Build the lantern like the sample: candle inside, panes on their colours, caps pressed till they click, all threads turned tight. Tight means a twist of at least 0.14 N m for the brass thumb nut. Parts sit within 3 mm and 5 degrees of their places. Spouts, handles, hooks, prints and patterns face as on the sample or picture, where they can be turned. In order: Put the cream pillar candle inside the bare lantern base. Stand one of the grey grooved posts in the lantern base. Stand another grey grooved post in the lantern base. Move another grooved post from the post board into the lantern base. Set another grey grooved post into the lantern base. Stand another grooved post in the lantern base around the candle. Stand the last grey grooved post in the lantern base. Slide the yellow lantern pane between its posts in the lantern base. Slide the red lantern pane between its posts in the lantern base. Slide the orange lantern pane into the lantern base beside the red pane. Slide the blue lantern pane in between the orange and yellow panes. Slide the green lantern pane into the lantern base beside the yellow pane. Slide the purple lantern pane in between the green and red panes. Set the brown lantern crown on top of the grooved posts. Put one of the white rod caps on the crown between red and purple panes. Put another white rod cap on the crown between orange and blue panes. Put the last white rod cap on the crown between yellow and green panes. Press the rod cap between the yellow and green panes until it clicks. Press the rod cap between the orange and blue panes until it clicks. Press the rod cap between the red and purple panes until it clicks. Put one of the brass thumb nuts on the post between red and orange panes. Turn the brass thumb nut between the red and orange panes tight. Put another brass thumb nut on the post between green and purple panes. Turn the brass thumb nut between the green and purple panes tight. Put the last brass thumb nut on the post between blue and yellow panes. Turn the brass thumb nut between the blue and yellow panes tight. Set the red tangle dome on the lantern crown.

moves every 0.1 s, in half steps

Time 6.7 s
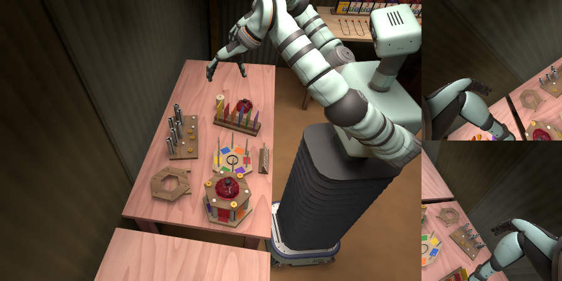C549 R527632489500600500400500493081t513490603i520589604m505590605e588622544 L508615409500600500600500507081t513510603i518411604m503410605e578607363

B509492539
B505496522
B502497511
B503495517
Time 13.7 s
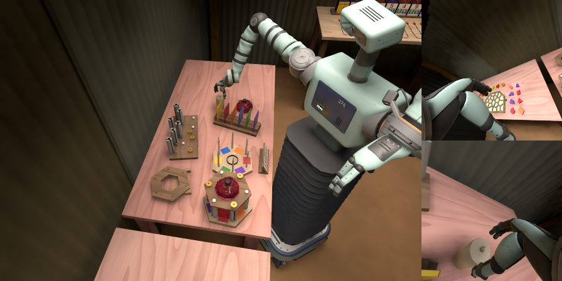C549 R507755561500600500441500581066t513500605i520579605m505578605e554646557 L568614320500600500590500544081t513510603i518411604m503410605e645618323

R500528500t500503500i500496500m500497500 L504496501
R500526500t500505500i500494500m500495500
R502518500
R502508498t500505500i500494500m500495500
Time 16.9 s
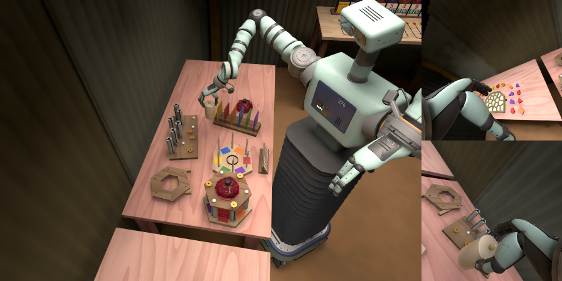C549 R493713490500600500400500490045t513509604i520567605m505567605e550640553 L568614320500600500590500544081t513510603i518411604m503410605e645618323

R551482404498466500500e466498473
R556492411498464500500
R556506419500462500500
R557520427500462500500
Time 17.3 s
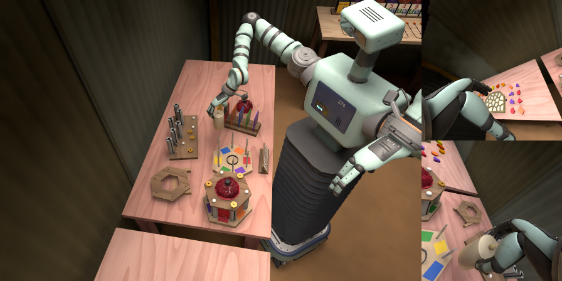C549 R503711472499600500405500467045t513509604i520567605m505567605e542641546 L568614320500600500590500544081t513510603i518411604m503410605e645618323

R554534439498464500500
R550548449498464500500
R542562459498462500500
R537572468498462500500
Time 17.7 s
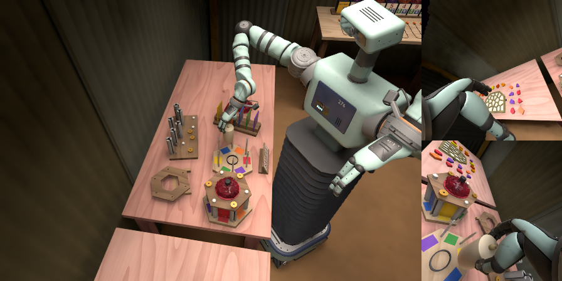C549 R514721458499600500418499442045t513509604i520567605m505567605e534648540 L568614320500600500590500544081t513510603i518411604m503410605e645618323

R529582477500462500500e474546475
R521588484500464500500e476552475
R514582490500470500500e485552481
R509572498500476500500e490546486
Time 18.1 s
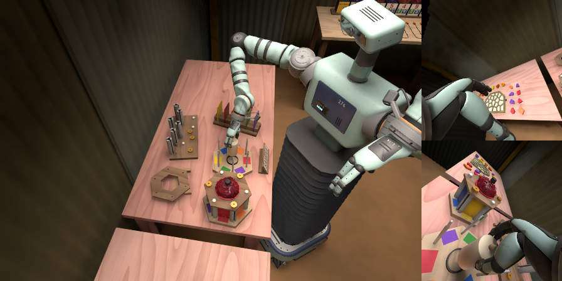C549 R519740453499600500437500422045t513509604i520567605m505567605e529659535 L568614320500600500590500544081t513510603i518411604m503410605e645618323

R504550501498484500500e495530493
R502532500498492500500e496520491
R502514500500496500500e497508495
R502502502 L504498501
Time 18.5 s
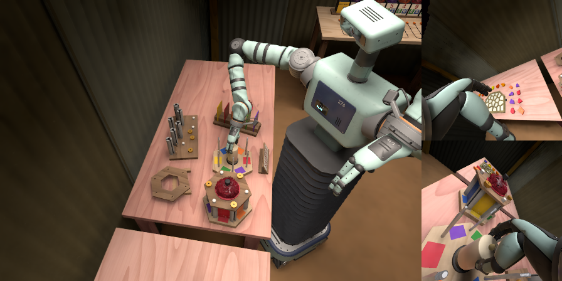C549 R519751453500600500446499416045t513509604i520567605m505567605e529664533 L568614320500600500590500544081t513510603i518411604m503410605e645618323

hold
hold
hold
R502500498500500502500
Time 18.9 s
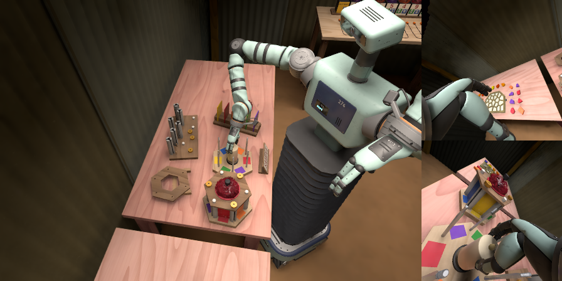C549 R519751453500600500446499416045t513509604i520567605m505567605e529664534 L568614320500600500590500544081t513510603i518411604m503410605e645618323

R502506498
R504508499500500502500
R504506501
R502504500
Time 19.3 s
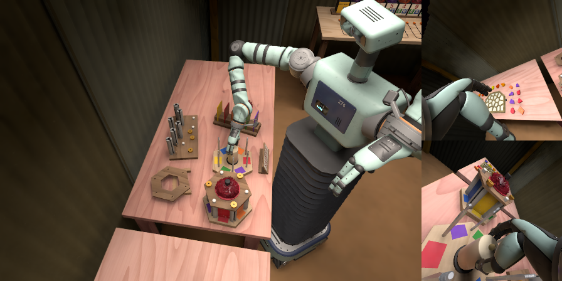C549 R520752452499600499446499416045t513509604i520567605m505567605e529666533 L568614320500600500590500544081t513510603i518411604m503410605e645618323

R500504500
R500506502
R502506502
R504504501
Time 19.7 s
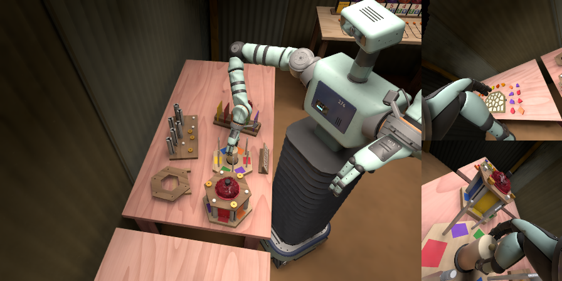C549 R519755453498600499446499416045t513509604i520567605m505567605e529668533 L568614320500600500590500544081t513510603i518411604m503410605e645618323

hold
hold
Rt501512499i499494500m500494499
Rt500505500i500497500m500497500
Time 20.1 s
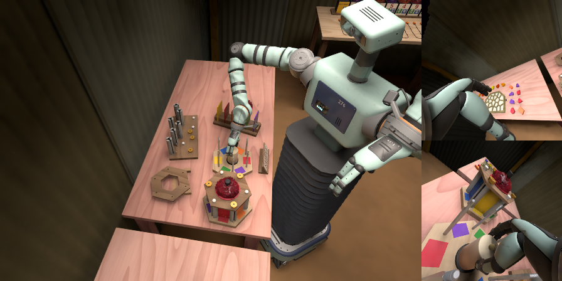C549 R520755452498600499446499416045t513509604i520567605m505567605e529668533 L568614320500600500590500544081t513510603i518411604m503410605e645618323

Rt500499500i500501500m500501500
Rt500499500m500501500
Rt500499500i500502500m500502500
Rt500498500i500502500m500502500
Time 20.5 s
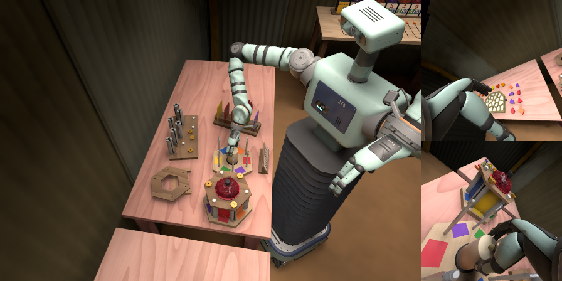C549 R520755452498600499446499416049t513507604i520568605m505569606e529668533 L568614320500600500590500544081t513510603i518411604m503410605e645618323

Rt500496500i500505500m500505500
Rt500492500i500509500m500509500
Rt500494500i500508500
hold
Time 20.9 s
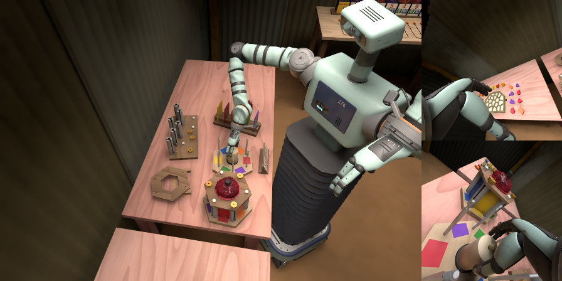C549 R520755452498600499446499416063t513501605i520577606m506577606e529668533 L568614320500600500590500544081t513510603i518411604m503410605e645618323

hold
hold
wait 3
R502488500
R500474500
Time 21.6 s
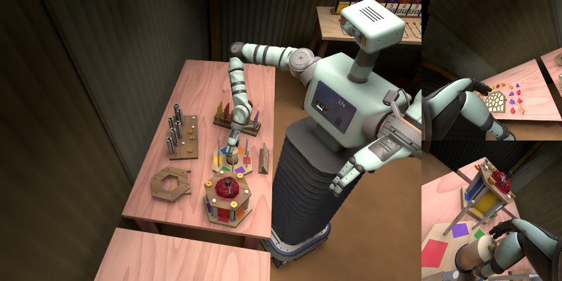C549 R520755452498600499446499416066t513500605i520578605m506579606e529668533 L568614320500600500590500544081t513510603i518411604m503410605e645618323

R500454502
R497434504500502500500t500502500i500499500m500499500
R475428505500506500500t500507500i500493500m500493500
R447430510500512500500t500512500i500488500m500489500
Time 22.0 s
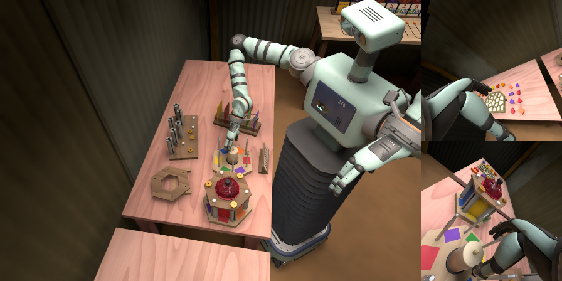C549 R517742453498600499445499417062t513502605i520576605m506577606e530658535 L569614320500600500590500544081t513510603i518411604m503410605e645618323

R424444516500514500500t500511500m500489500
R407460519500516500500t500504500i500499500m500499499
R398472521500518500500t500499500i500499500m500498500e495468485
R396482521500520500500t500499500i500499500m500499500
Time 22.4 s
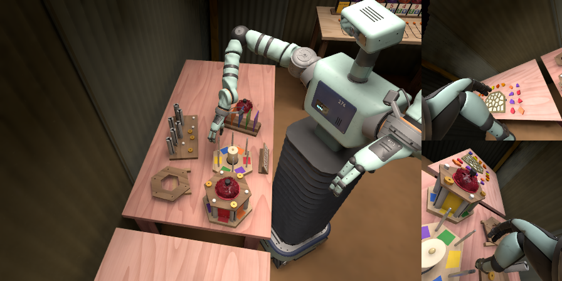C549 R498733457499600500435499424046t513510605i520569606m506569605e530649535 L568614320500600500590500544081t513510603i518411604m503410605e645618323

R396488521500520500500t500505499i499495499m500495499
R396490521500522500500t500501500i500499500m500499500
R396494521502524502500t500501500i500499500m500499500
R398498521502524502500t500501500
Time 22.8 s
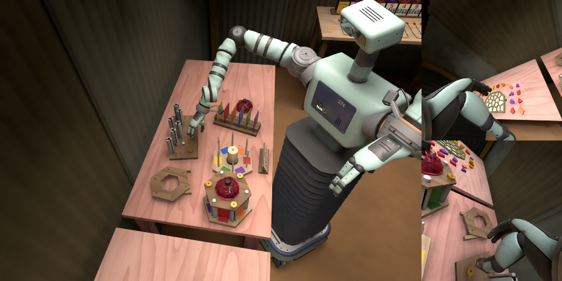C549 R474731461499600500423499436042t513511604i520566605m506566605e527647528 L568614320500600500590500544081t513510603i518411604m503410605e645618323

R396502521500528500500
R396508521500530500500
R403514520502534500500
R409520519502536502500
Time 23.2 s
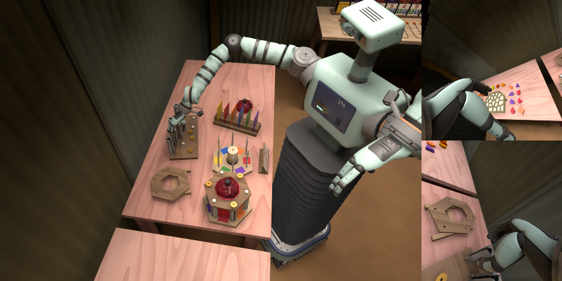C549 R454732465500600499413500451040t513513604i520566605m506566605e521652518 L568614320500600500590500544081t513510603i518411604m503410605e645618323

R426530516502534502500e479544437
R449538511500530500500e486544442
R475536505500520502500
R493528503502512502500
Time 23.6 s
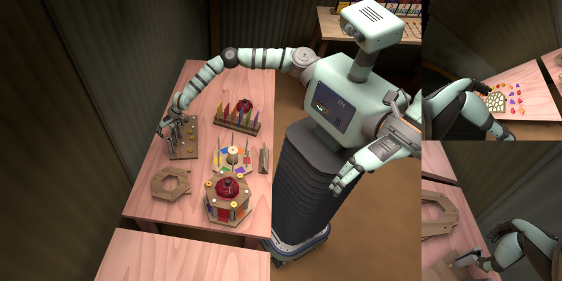C549 R439739468500600499404500473040t513513604i520566605m506566605e518661507 L568614320500600500590500544081t513510603i518411604m503410605e645618323

R502518502
hold
hold
hold
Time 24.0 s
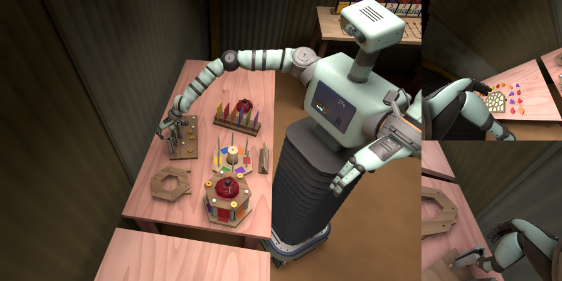C549 R439742468500600500403500476040t513513604i520566605m506566605e518662505 L569614320500600500590500544081t513510603i518411604m503410605e645618323

hold
hold
R504498503
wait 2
R506506501
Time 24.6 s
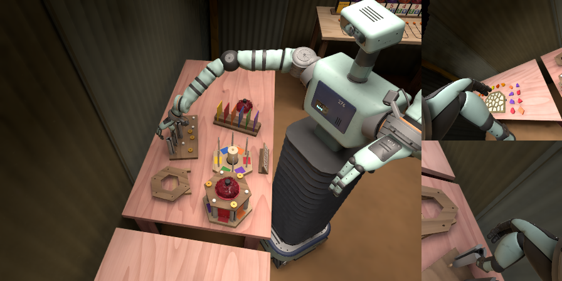C549 R439743468500600500403500476040t513513604i520566605m506566605e518662506 L568614320500600500590500544081t513510603i518411604m503410605e645618323

R506514501
R504520501
R502524502t500503500i500497500m500497500
R502522500t500505500i500495500m500495500
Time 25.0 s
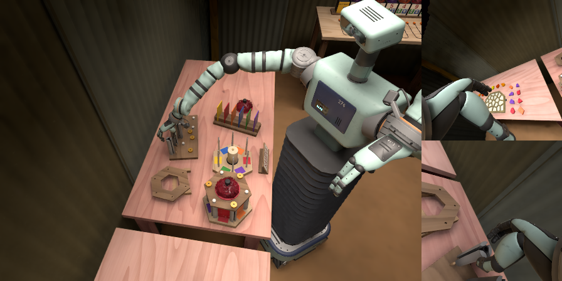C549 R439747468500600500403500476039t513513604i520565605m506565605e518666504 L568614320500600500590500544081t513510603i518411604m503410605e645618323

R504518501i500495500m500495500
Rt499504500i500495500m500495500
Rt499503500i500495500m500495500
Rt500503500i500495500m500495500
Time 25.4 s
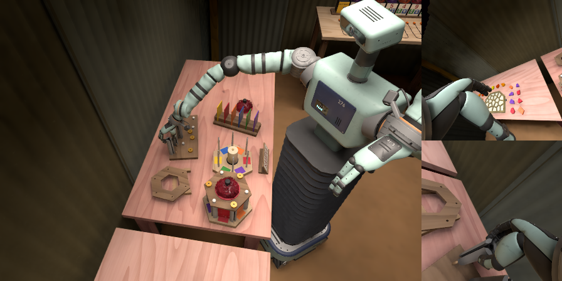C549 R439750468500600500403500476028t513518604i520559605m505559605e518668504 L568614320500600500590500544081t513510603i518411604m503410605e645618323

Rt500504500i500495500m500495500
Rt500501500i500499500m500499500
Rt501507499i499497499m500497499
Rt501514496i499494498m500494497
Rt502519495i499492497m499492496
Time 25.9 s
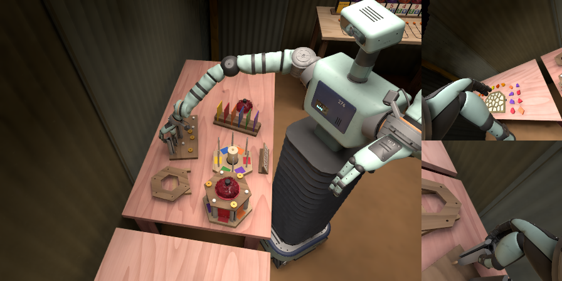C549 R439750468500600500403500476025t513519604i520556605m506557605e518668504 L568614320500600500590500544081t513510603i518411604m503410605e645618323

Ri499492498
R504484501i499491498m499491497
R504470501
R504458503500498500500t501517495
